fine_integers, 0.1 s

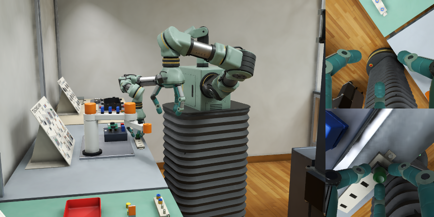R 325 -194 29, 0 0 -100, -100 1 0, 31, tips 0 -24 146, 20 11 147, -20 11 147. L 419 520 298, 0 0 -100, 96 -27 0, 62, tips 0 38 146, 34 -19 147, -34 -19 147. Base. Camera 875 1616 522, -36 -92 -18, -93 36 -1
32531,-19396,2875,22106,-22294,41,3065,0,-2355,14649,2020,1142,14679,-2021,1145,14665,41857,51976,29827,25037,18954,9,6185,0,3846,14619,3428,-1950,14681,-3372,-1933,14660,0,0,0

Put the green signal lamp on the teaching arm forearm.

32478,-19361,2724,22109,-22299,47,2500,0,-1955,14649,1620,942,14679,-1621,945,14665,41856,51984,29827,25037,18953,10,6145,0,3844,14612,3460,-1948,14607,-3369,-1880,14652,4,3,-5
